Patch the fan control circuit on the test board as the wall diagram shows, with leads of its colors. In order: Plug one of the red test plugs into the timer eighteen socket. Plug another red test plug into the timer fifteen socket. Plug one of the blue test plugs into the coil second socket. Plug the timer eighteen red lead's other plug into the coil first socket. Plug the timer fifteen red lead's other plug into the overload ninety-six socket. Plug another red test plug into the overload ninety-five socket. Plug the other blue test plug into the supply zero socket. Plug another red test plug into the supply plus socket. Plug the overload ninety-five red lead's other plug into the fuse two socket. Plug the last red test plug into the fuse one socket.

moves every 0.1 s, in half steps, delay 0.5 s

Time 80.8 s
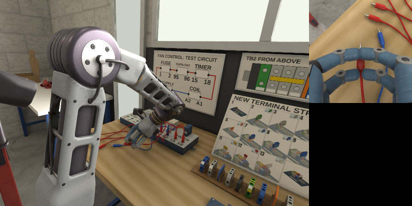C519 R477594394435576502504501600000t518494632i518504632m482509630r482491630e465506326

R508488555484508441500t500512492i500482488m500486491r500514491
R518496555486492442500i500482487
R527502552487480444500t500513491i500481486m500485490r500515490
R538508549488472446500i500480486m500484490r500516490
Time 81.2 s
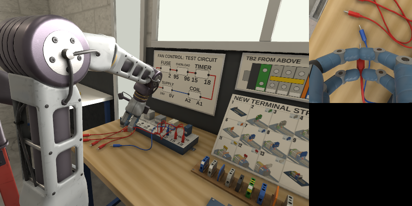C519 R474584404469595506523501597000t518494632i518504632m482509630r482491630e456505316

R545512549491470446500t500514490i500479485m500483489r500517489
R557520556493472447500i500479484m500483488r500517488
R564526560494476448500t500515489i500478483m500482487r500518487
R566534559497484456500i500477483m500481487r500519487
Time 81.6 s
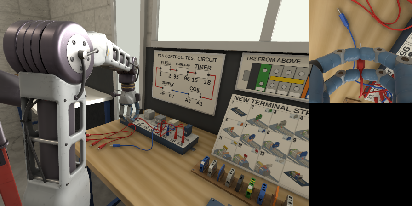C519 R477581415510599497529500596000t518494632i518504632m482509630r482491630e456505325

R563536552499492467500t500516488i500477482m500481486r500519486
R549530537501498483500i500476482m500480486r500520486
R533520524t500516487i500475480m500479485r500521485
R515508512t500517487m500479484r500521484
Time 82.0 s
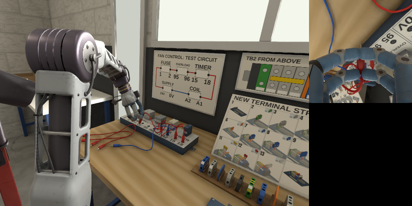C519 R486583424543590495511500599000t518494632i518504632m482509630r482491630e455507336

Ri500474479m500478484r500522484
Rt500517487m500477483r500523483
Rt500518486i500474478m500477482r500523482
Ri500473477m500476481r500524481
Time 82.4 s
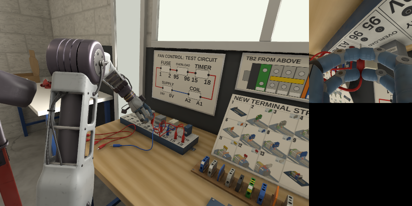C519 R501589436567574498502500600000t518494632i518504632m482509630r482491630e455511349

R501506497499500498500t500519485
R502510496i500472476m500475480r500525480
R502514499499500498500t500519484i500472475r500526479
R500514500t500520484i500471475m500474479
R500518500t500520483i500471474m500473478r500527478
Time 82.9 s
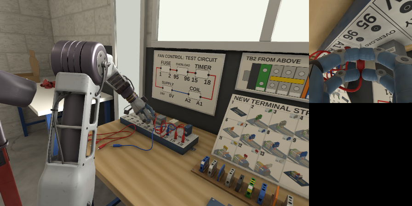C519 R503591438567574499502500600000t518494631i518504631m482509630r482491630e456512350

R500520500t500521483i500470473
R500524500t500521482i500470472m500472477r500528477
R502524499i500469472m500477481r500524480
R503522501
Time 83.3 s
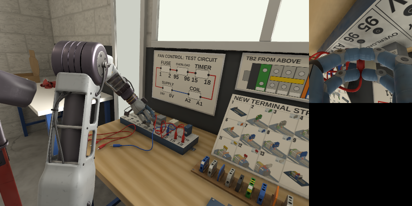C519 R503593438568573498502501600000t518495631i518504631m482509630r482491630e456512351

R504520499
R502514499t500518485i500476478m500481485r500520484
R502506499m500480484
R499496498t500521482i500472473m500476480r500524480
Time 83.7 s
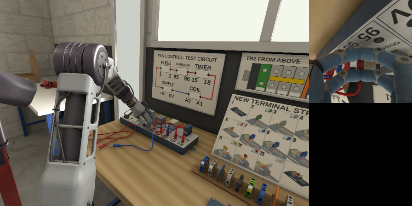C519 R503597438568573498502501600000t518495631i518504631m482505628r482495628e456513352

R497484499t500521483i500472474
R497482499t500519484i500473476m500478482r500522482
Rt500520484r500523482
Rt500521483i500472474m500477481r500524480
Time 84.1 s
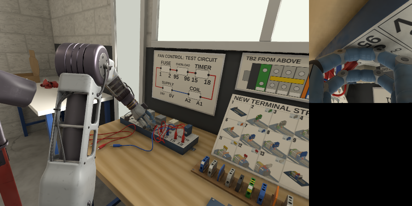C519 R503599438568573498502500600000t518495631i518504631m482505628r482495628e456513353

hold
R498498501t500520484i500472475
R498490501498500501500t500513489i500480483m500484488r500516488
R496480501499502506500t500498497i500499495m500500498r500500498
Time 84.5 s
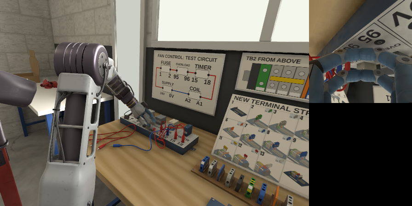C519 R503597437568573498502501600000t518495631i518504631m482505628r482495628e456513353

R496474498502512518500t500486500i500514499m500513502r500487502
R497474495504520531500t500485502i500516501m500515503r500485503
R501478494505524540500t500489502m500512503r500488503
R503480493506526542500t500496500i500506501
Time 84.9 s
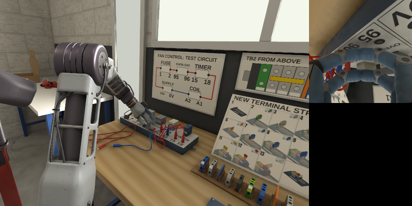C519 R503597438568573498502501600000t518495631i518504631m482505628r482495628e456513352

R504486492509526542500r500499500
R507490493510526544500
R509494492512526543500t500501500
R511498491515526540500
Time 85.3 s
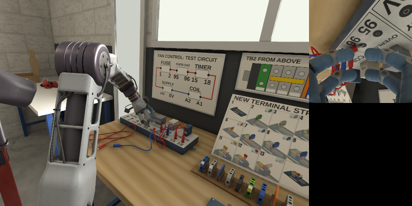C519 R501592437556583493511500599018t518482631i518516630m482516630r482483630e457512351

R512502489514524536500i500499500m500499500
R512506489513520530500t500501500
R511510491508512519500
R507512493506506508500
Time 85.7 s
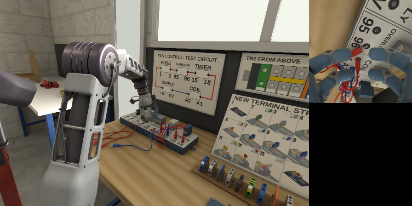C519 R502590435526596491530500596024t518480630i518520630m482519631r482481631e462512350

R504510495501502502500
hold
hold
hold
